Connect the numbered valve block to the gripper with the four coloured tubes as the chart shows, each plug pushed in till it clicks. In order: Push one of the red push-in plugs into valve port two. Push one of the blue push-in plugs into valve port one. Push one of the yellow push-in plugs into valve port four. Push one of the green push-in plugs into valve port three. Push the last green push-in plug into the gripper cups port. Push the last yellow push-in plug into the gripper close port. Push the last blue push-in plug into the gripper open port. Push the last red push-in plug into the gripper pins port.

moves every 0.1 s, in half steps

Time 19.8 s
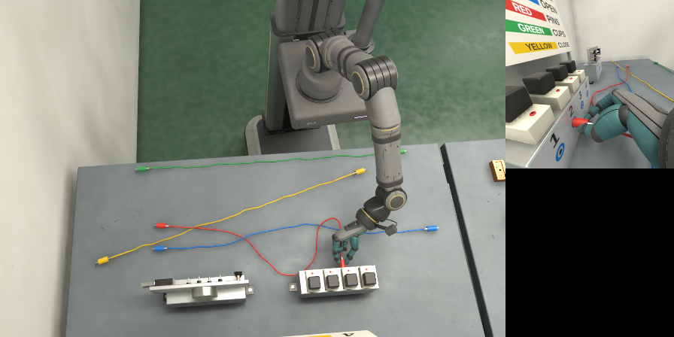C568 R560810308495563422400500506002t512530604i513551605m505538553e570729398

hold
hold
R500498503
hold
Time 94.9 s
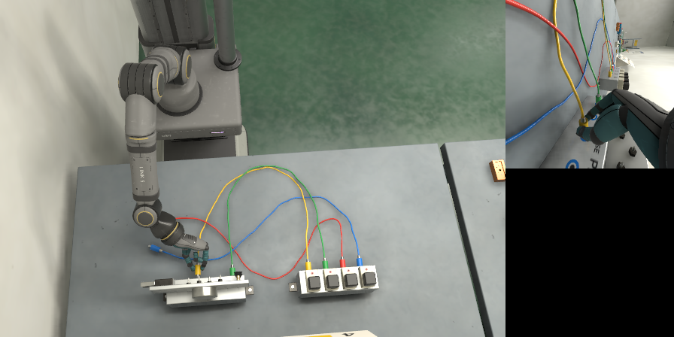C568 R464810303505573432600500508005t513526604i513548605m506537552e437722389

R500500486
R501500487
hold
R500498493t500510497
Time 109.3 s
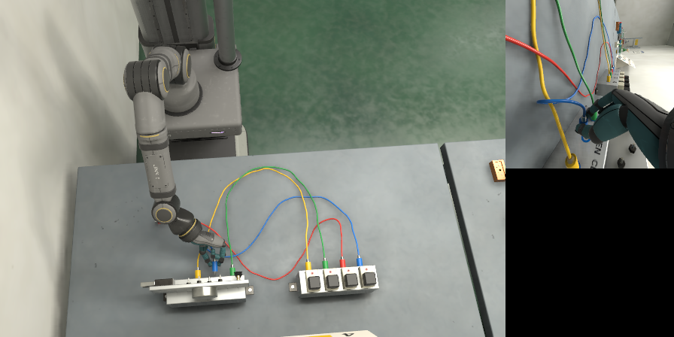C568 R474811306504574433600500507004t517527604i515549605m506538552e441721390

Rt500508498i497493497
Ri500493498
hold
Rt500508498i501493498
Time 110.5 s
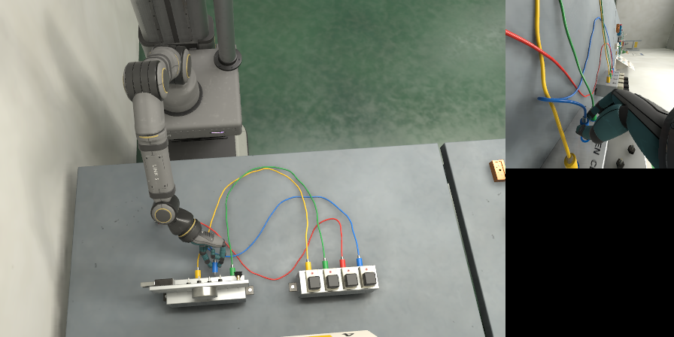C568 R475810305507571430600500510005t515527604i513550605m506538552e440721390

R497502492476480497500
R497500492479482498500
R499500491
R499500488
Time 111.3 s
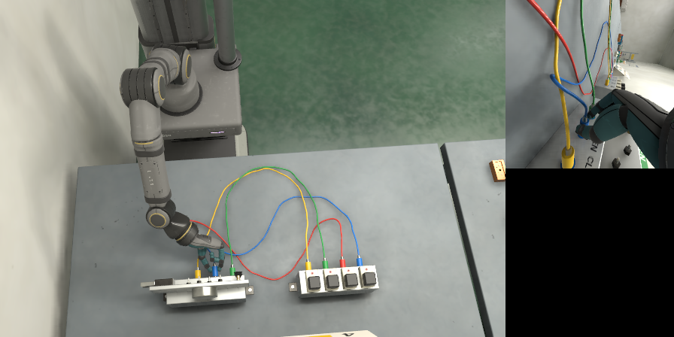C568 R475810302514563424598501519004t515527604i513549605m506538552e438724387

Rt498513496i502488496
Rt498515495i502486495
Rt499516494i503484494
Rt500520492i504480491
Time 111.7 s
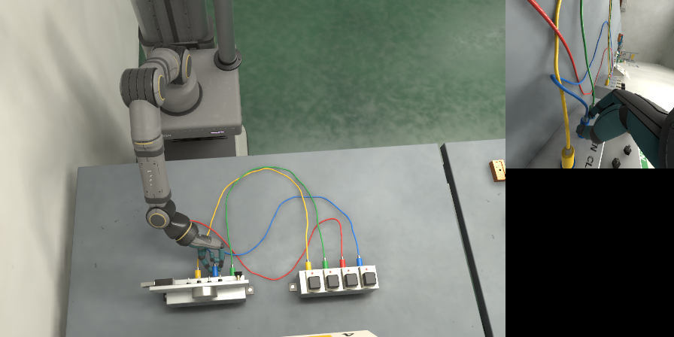C568 R475810302514563424598501519003t515528604i514549605m506538552e438724387

R499502496500498500500t501528486i506473485
R498502494500496500500t501529486i506472484
Ri506471484
R499502491500496500500
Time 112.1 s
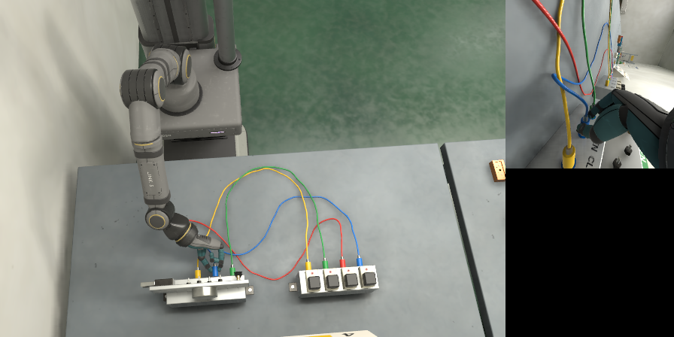C568 R474811302515563424598501520002t515529604i513549605m506538552e438724387

Ri506471483
hold
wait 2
R500500490
R501500487t500529485
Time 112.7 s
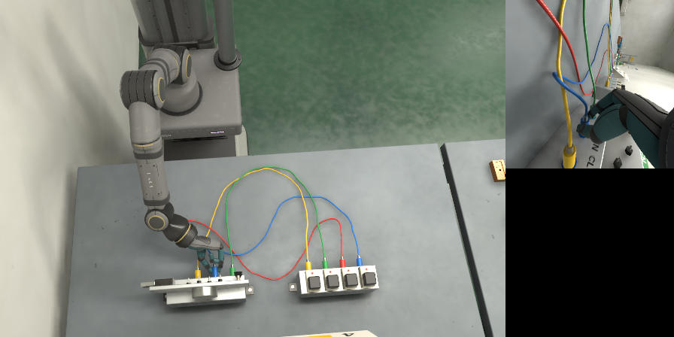C568 R474811302516563424598501521002t515529604i514549605m506538552e438725386

R500500486
R500500483
R500500483
R500500480
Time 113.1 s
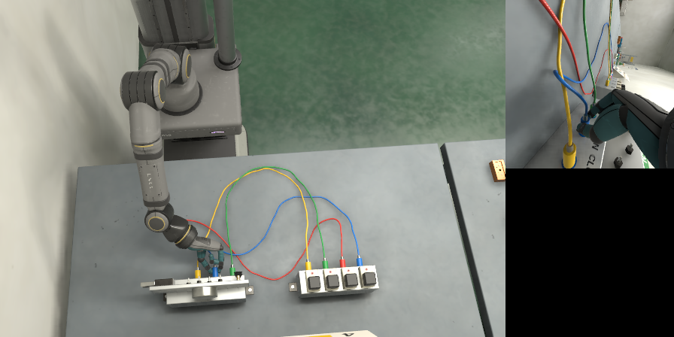C568 R474811301516564425598501521002t516529603i514549605m506538552e438725386

R499500478t499528486
R499500478
R500500483
hold
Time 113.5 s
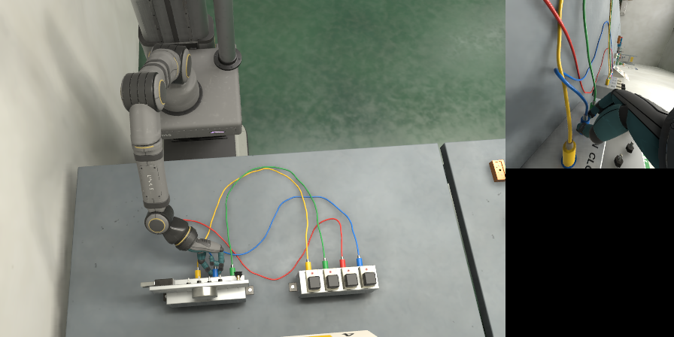C568 R475811300516564425598501522002t516529603i514549605m506538552e438726385

R498502484
Rt501528486
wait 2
R497500490
R499500496
R498500501500500500500
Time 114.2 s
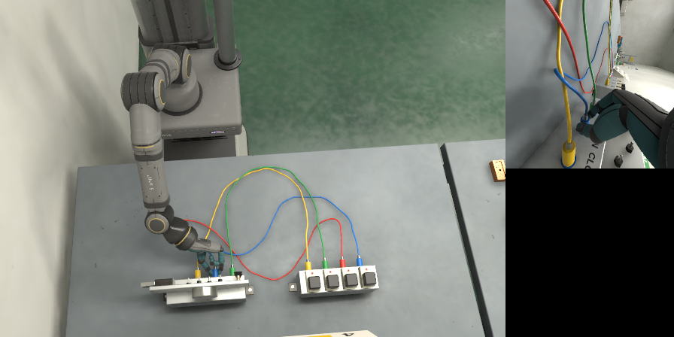C568 R475811300516564424598501522002t517529603i514549605m506538552e438726385

R498500504
R498500504
hold
Rt500522490i504476488
Rt500515494i503483493m500500499
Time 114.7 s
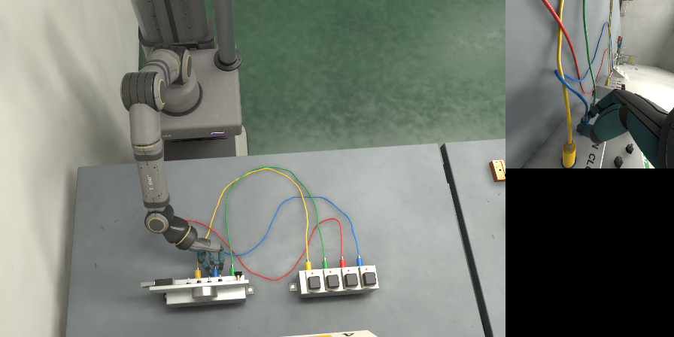C568 R475811301516564425598501522002t516529603i514549605m506538552e438725386

Rt499512496i502486495
hold
Ri501485494m500500501
R499498498t500513496
Rt500507498i501493498m500500501
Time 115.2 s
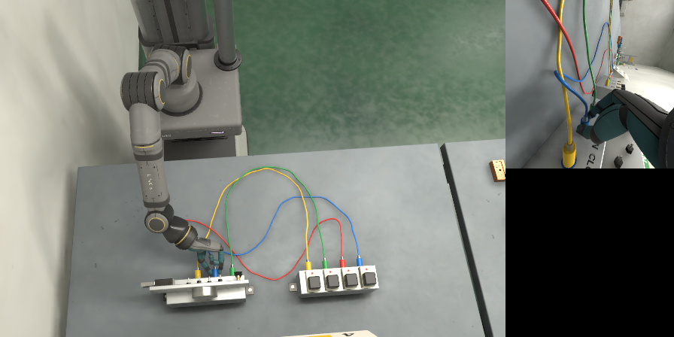C568 R475811301516564425598501522004t515528604i513550605m506538552e438725386

Rt501500500i501500500m500500499
Rt500499500i500501500
Rt500498500i500501500
Rt500498500i500502500
Rt500497500i500502500
Rt499493500i500508500m500500503
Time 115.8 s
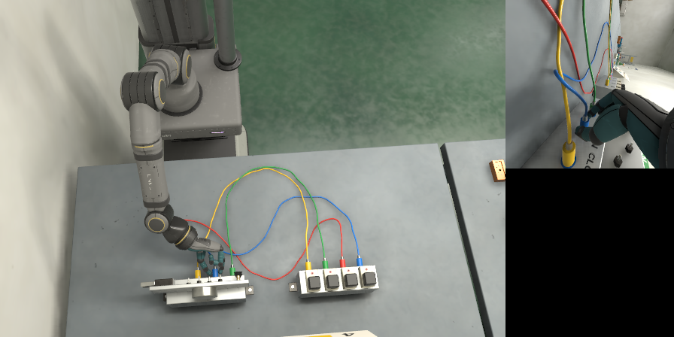C568 R475810301516564425598501522009t515524604i513553606m506538551e438725386

Rt498495500m500499505
Rm500497507
Rm499499506
R500492510m499500505
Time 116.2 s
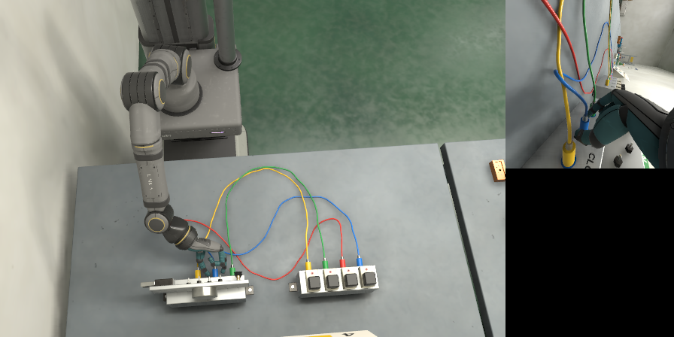C568 R475810301516564425598501522016t513520604i513560606m505536559e438725386

R498478528i499500500m500501504
R494466546502510499500m500500502
R486462559503526498500m500500501
R482468562503544498500
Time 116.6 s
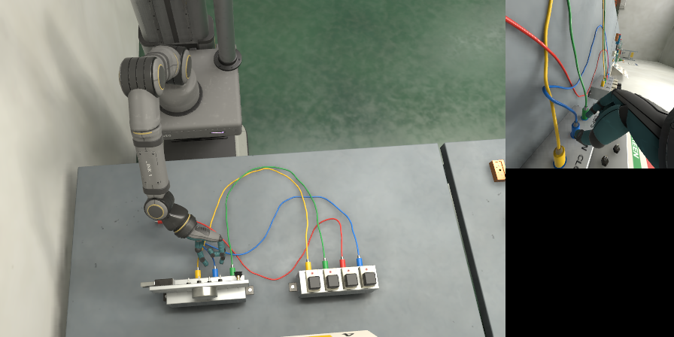C568 R473806308511564424599500514016t513520604i512560606m505536562e438720392

R478480555505556497500
R475490545505562497500
R473496539508564497500
R472498537508566497500
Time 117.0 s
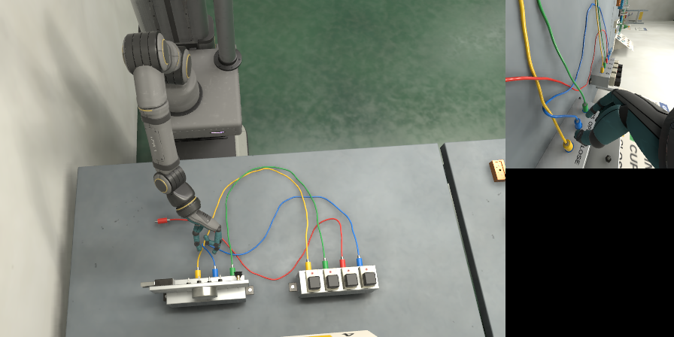C568 R469803315486566426598498480016t513520604i512560606m505536562e441712402

R472498537507566495500
R471498538507568495500
R469498539507568495500
R466498539507568495500
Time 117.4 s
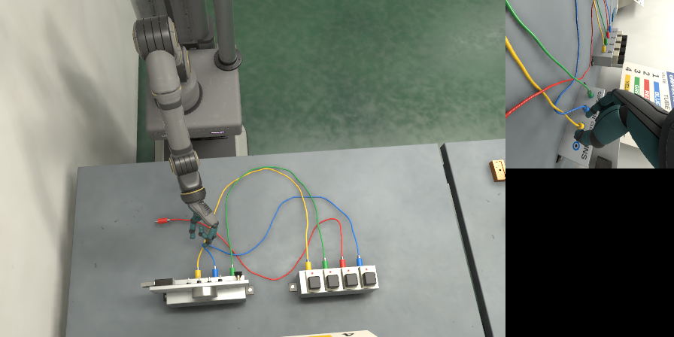C568 R463803321463569438584497446016t513520604i512560606m505536562e446709410

R463498541507568495500
R461498542507568495500
R458500545507568495500
R456500546508568497500
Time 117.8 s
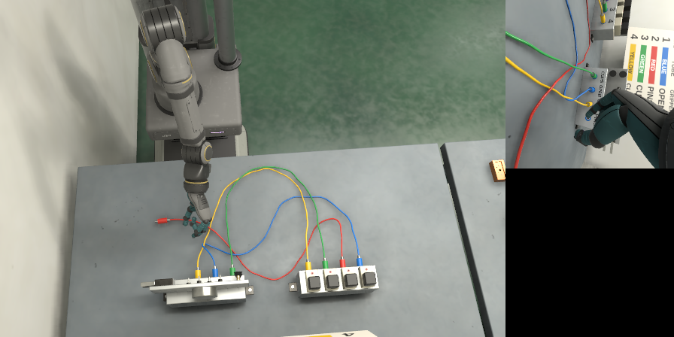C568 R458803328447572454562496422016t513520604i512560606m505536562e450707415

R455500547508568497500
R453504548508568497500
R451512545508566497500
R452526536506554498500
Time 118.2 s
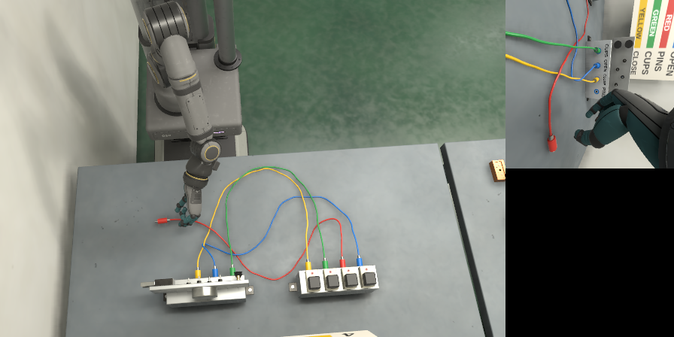C568 R449804337436575482526499403016t513520604i512560606m505536562e452707417

R461540521503536498500
R471540508
R481528501500508500500
hold
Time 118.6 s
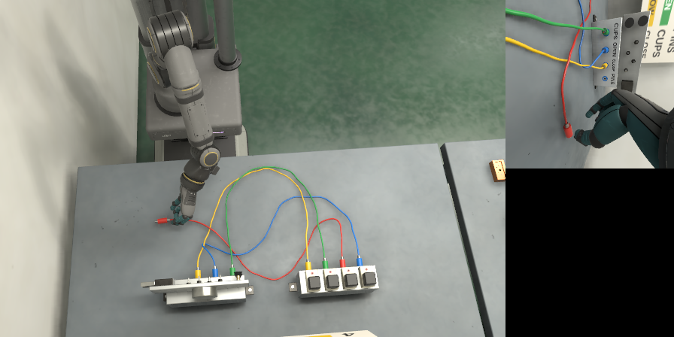C568 R445810339435575490515500401016t513520604i512560606m505536562e454709412

hold
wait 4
R500500497
hold
hold
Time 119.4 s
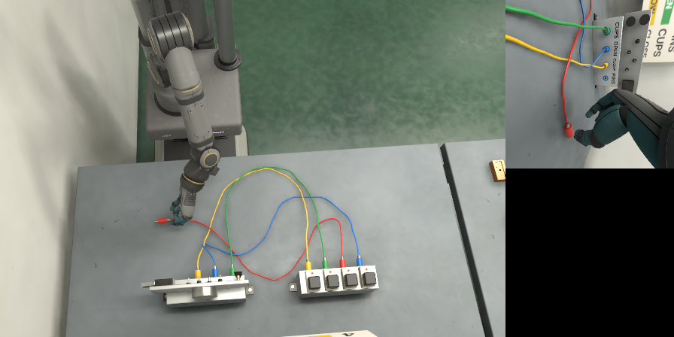C568 R445810339434575490514500401016t513520604i512560606m505536562e454709412

hold
R486514498
R475528496500502500500
R467542494
R464544494t499502501i500496500
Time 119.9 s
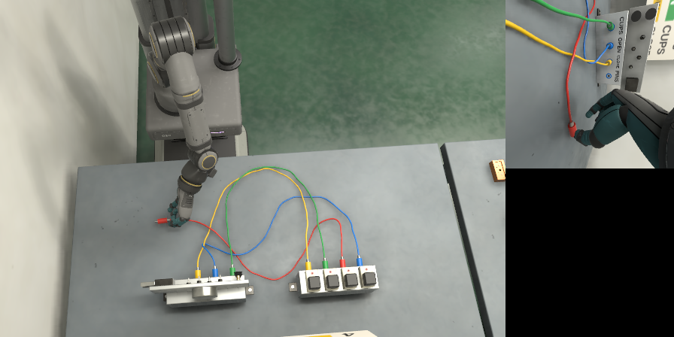C568 R442814339434575491514500401016t513520604i512560606m505536562e455710409

R469540495t499504501i500493500
R476532497
R486520498t500506500i501493500
Rt500506500i501493500
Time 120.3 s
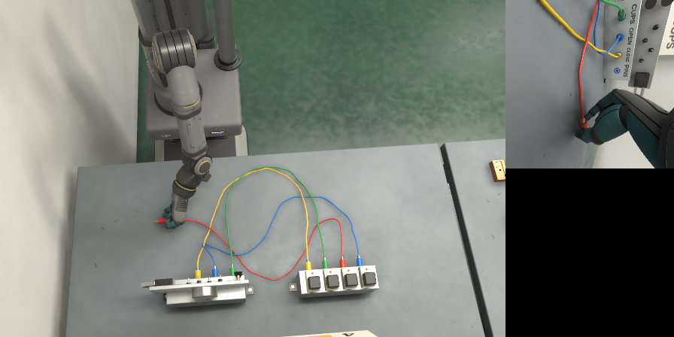C568 R438819338434575491514500401008t513524605i513553606m505536562e456713404

Rt500506500i501493500
Rt500502499i501494499
Rt501508497i502490496
R498500501t502516494i503483493m500500498
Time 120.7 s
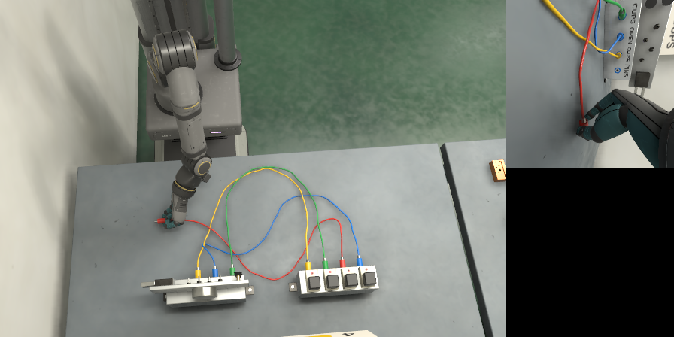C568 R438820338434575491514500401004t512526605i513550606m505536562e456713404

R498486501t503522491i504479490m500500497
R498468501t502521492
R499446498t502518494i503483493m500500497
R499434498t501511497i502489496
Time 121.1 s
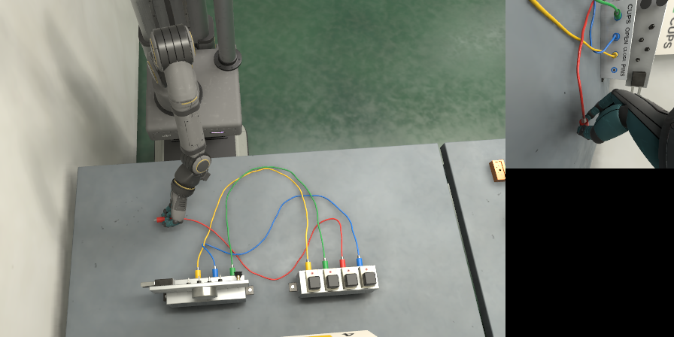C568 R437816338434575491514500401003t513527604i513549605m505536559e455711407

R499434498t501510497i502491497m500500497
R500444500
R500462500m500500497
hold
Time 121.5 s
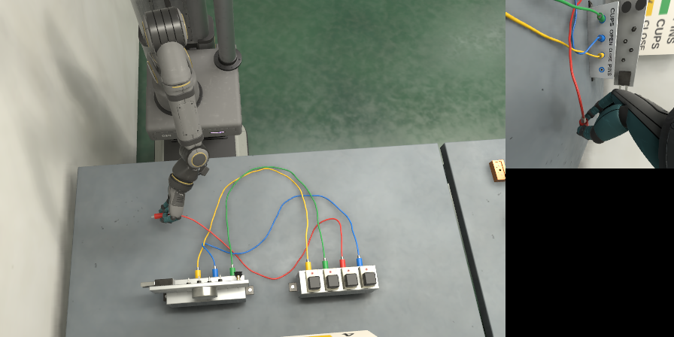C568 R438806338434575491514500401003t513527604i514549606m505536556e451707415

hold
Rm500501498
hold
R497500500
R500500493498494501500
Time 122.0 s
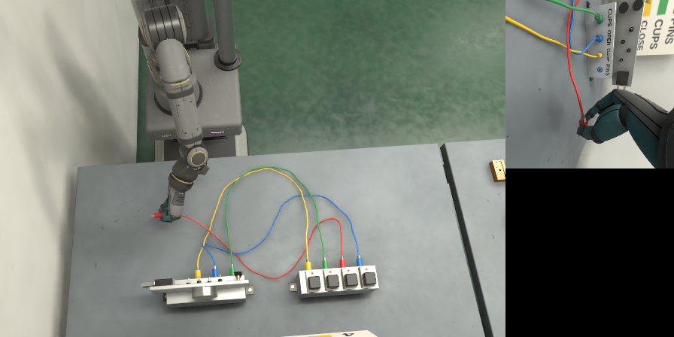C568 R438805338434575491514500401004t513527604i514549606m505537553e451707415

R507498483496480501500
R515496470493464500500
R521496461491448501500
R524494454490440503500
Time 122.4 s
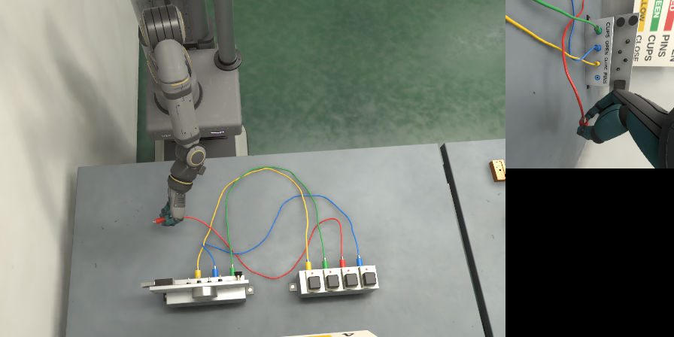C568 R440805333436574478529497404004t513527604i514549606m505537553e450707415

R524496454490436503500t502511497i501489496
R524496454490436503500t502513496i501487495
R525496455490436503500t503515495i502485494
R523498457491434501500t503517494i503483493
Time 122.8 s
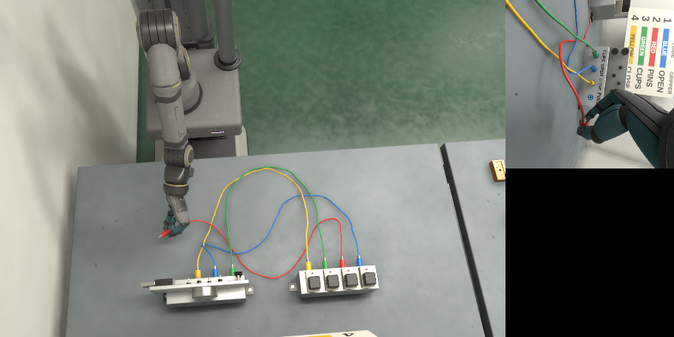C568 R444804325447570453560493421004t513527605i513549605m505537553e447707413

R521498461496434501500t503519493i504482493
R514500465501432502500t503521492i503480491
R511500470505434504500i498480490
R509502474508434504500t506518493i494480490
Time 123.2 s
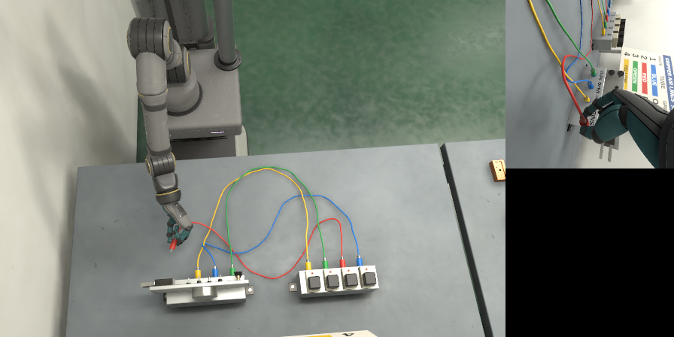C568 R448803318466569436585493448001t509530604i517549606m505537553e443709408

R507502475511434505500t510518493i500479490
R506504474511434505500
R505506472512434506500t508520492i503480491
R506514467511440505500
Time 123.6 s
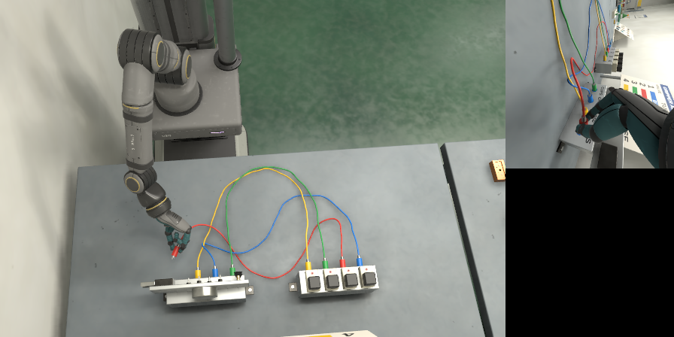C568 R450804314489572431598497481003t517528604i513549605m505537553e438712402

R504522458511450505500t501521492i504481492
R505530452508464504500t499520492
R504534450504478502500
R503528459
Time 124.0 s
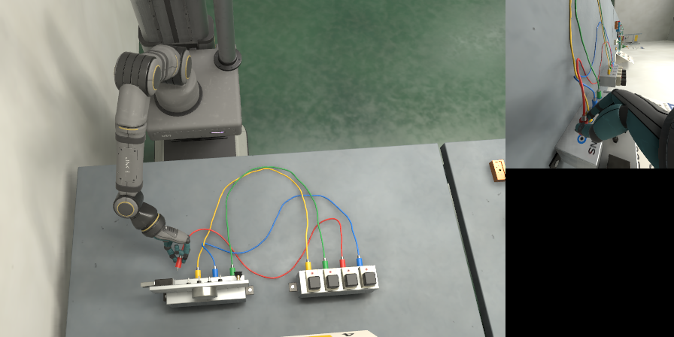C568 R451808307503575434600500504003t517528604i513549606m505537553e436720392

R501518474
Rt497517494i503482493
Rt496511497i502488496
Rt497509498i502490497
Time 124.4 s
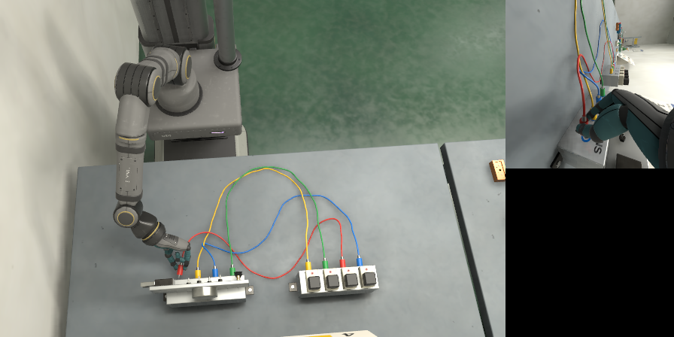C568 R452810304504575434600500506003t515528604i513550606m505537553e435723389

Rt499509497
hold
hold
R498500497496496501500
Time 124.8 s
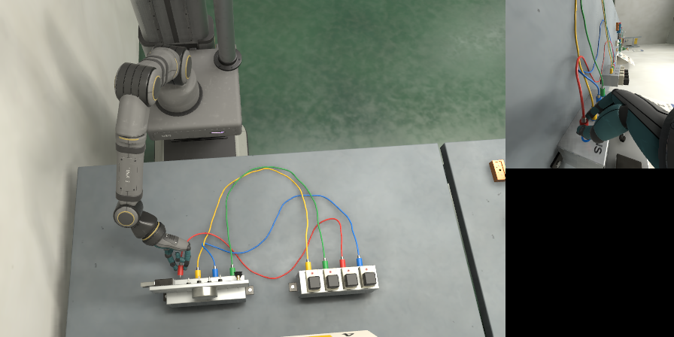C568 R452810304504575434600500506004t513527604i514550606m505537553e435723389

R498500494493490500500
R499500488493490500500
R501498487
R500498486
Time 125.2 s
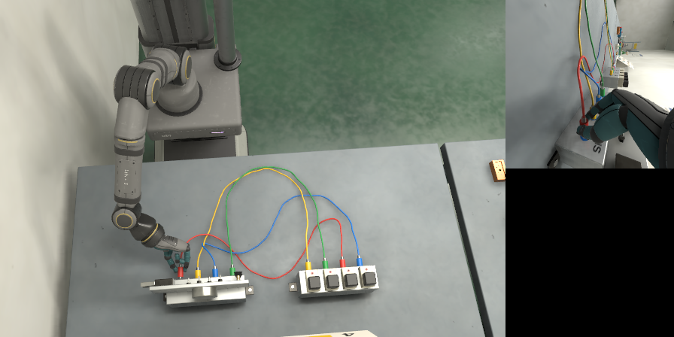C568 R452810302507573432599500510004t513527604i514550606m505537553e435724388

R501500487
hold
Rt500511497i501488496
Rt500513496i502486495
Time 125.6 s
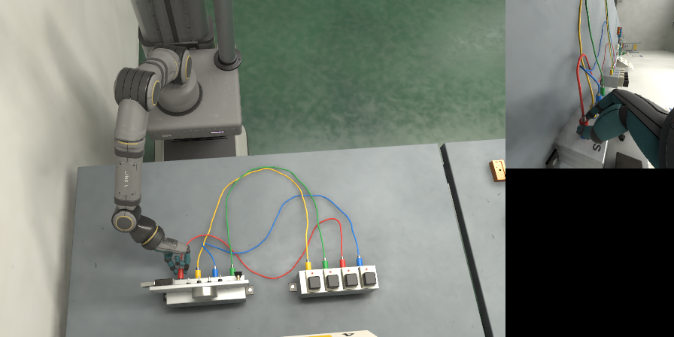C568 R452810301507573432599500511004t514527604i513550606m505537553e435725387

Rt500515495i502484494
Rt501517495i503483493
Rt501518493i504481491
R498498494500496500500t502527487i506472485
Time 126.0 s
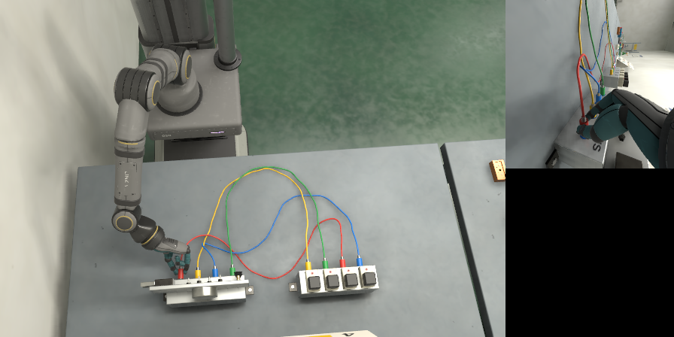C568 R452810301507573432599500511003t514528605i513549606m505537553e435725387

R497498495500488500500t503531484i507469482
R495500493500484500500t503532484
R497500492500484500500
R499500491
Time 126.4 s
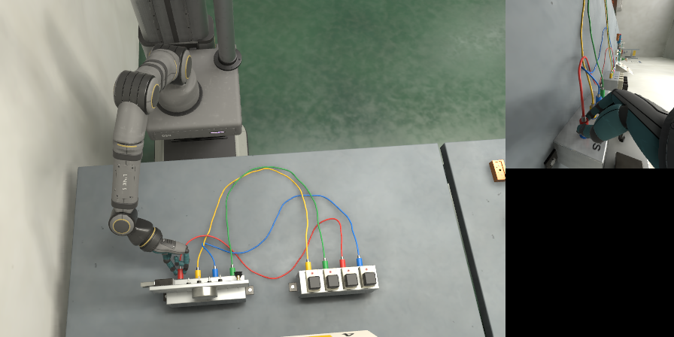C568 R451810301512573432598500518002t514528604i513549605m505537553e434726386

hold
hold
hold
R501500492
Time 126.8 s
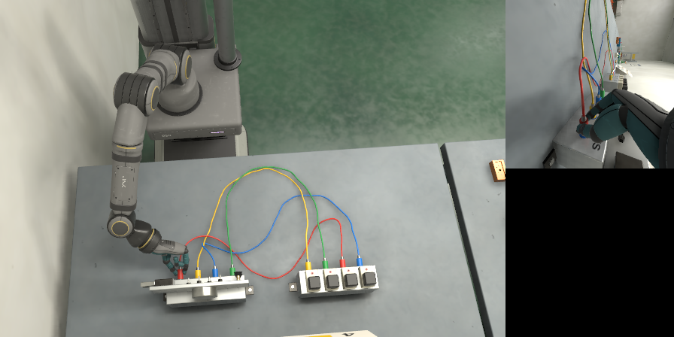C568 R451810300513573433598500520002t515528604i513549605m505537553e434727385

R502500489
R501500487
R501500484t500531484i507469481
R500500483
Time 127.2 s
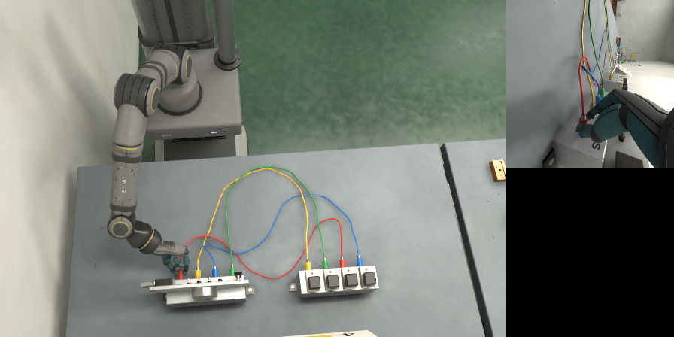C568 R452810300514573433598500520002t516529604i513549605m505537553e434727385

R499500481
R499500478
R499500478
R500500483
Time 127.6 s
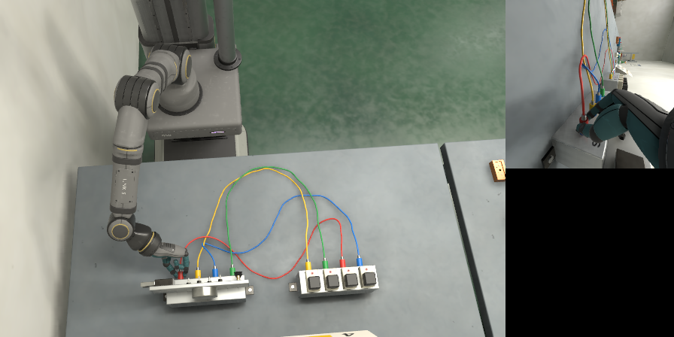C568 R452810299514573433598500520002t516529604i513549605m505537553e434728384

hold
Rt498530485i507468481
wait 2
R499500491
R499500496t501531484i507469482
R498500501500500500500
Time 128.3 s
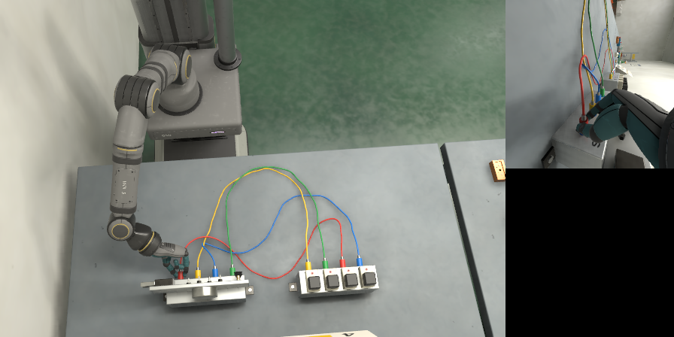C568 R452810299514573433598500520002t516529604i513549605m505537553e434728384

R499500506
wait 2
Rt501525489i505474487
Rt500518493i504481492m500501499
hold
Rt500517494i503482493
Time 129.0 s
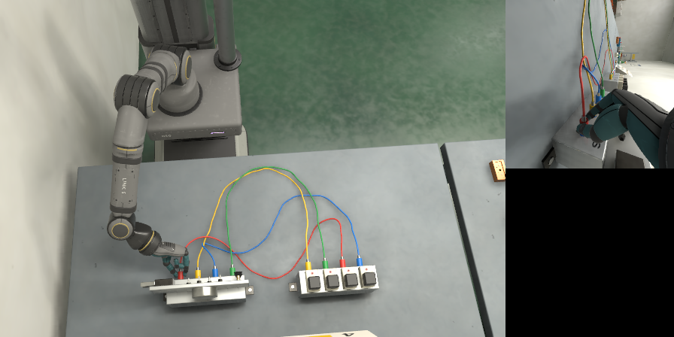C568 R452810299514573433598500520004t515528604i513549606m505538552e434728384

Rt500515495i503484494
R499500498
Rt500508497i501492497
Rt500501500i499500500
Rt500499500i500501500
Rt500498500i500501500
Rt500498500i500501500
Rt500497500i500502500
Rt499493500i499508499m500500503
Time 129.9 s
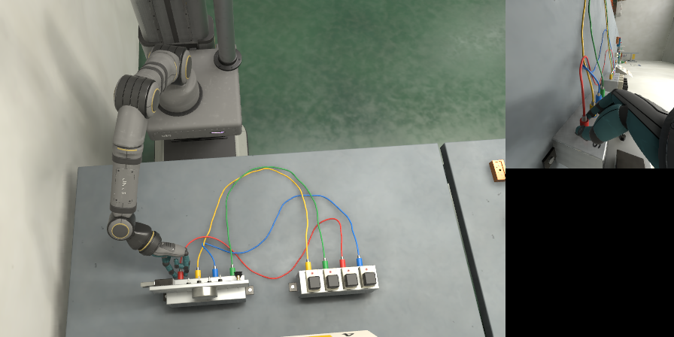C568 R452810299514573433598500520008t515525605i513553606m505538552e434728384

Ri500508499m500499504
Rt499496500i500505500m500499505
Rt499499500i500502500m500499506
Rm500499506
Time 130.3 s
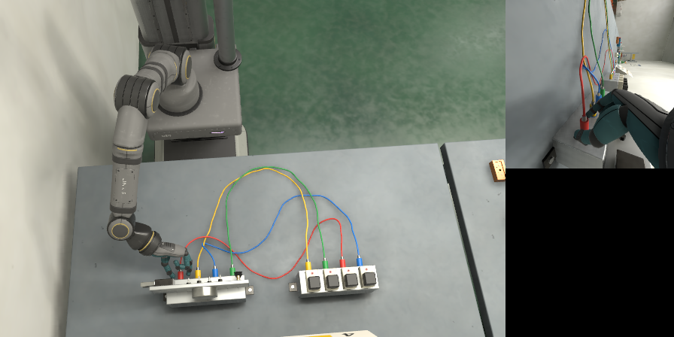C568 R452810299514573433598500520017t514519605i513560606m505537558e434728384

Rt499500500
R498490511m500500502
R496476532m500500501
R496456560t500494500i500505500
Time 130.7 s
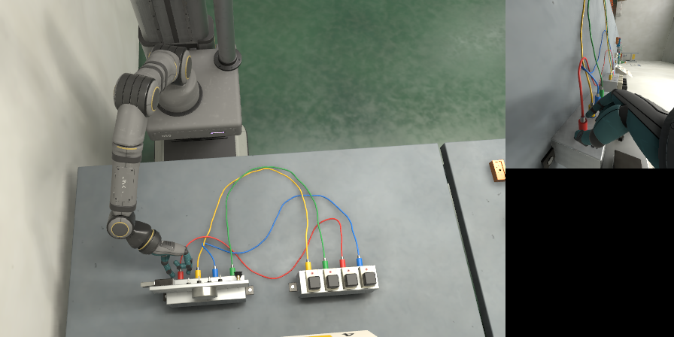C568 R451809301514573433598500520017t513519605i513560605m505536562e434726386

R493438586t500489500i500511500
R491424605
R490414617
R492410626
